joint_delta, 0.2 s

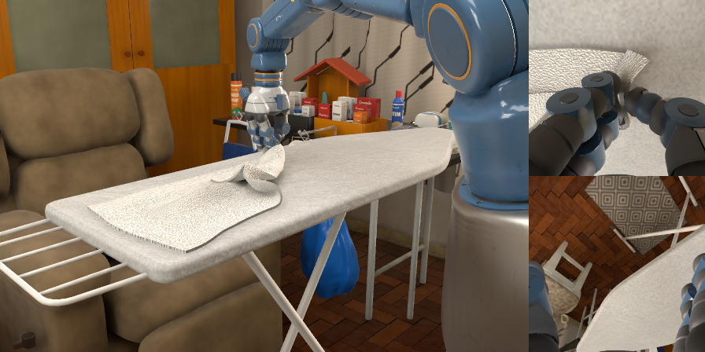R joints -23 35 6 101 -25 57 -46, 439 3 1092, 0 0 -100, 0 100 0, 115, tips 0 -72 116, 15 70 117, -15 70 117. L joints 9 70 -36 39 16 67 109, 622 395 939, 2 1 -100, 71 -70 1, 1, tips 0 18 114, 16 -6 118, -15 -5 118. Torso joints 246. Camera -496 401 1179, 96 0 -28, 0 -100 -1

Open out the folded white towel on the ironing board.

L499520504501504466507499t500497499i500504498m500504498
